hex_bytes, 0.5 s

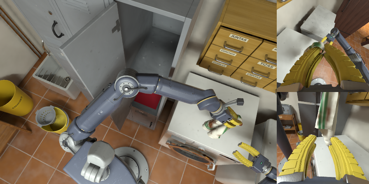R 574 1120 114, -74 11 67, 67 0 74, 42. L 465 870 210, 76 58 -28, -3 -40 -92, 0. Camera 2229, -1 92 39, 100 1 0

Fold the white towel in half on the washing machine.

800800800800800800A2A800800800800800800FF9
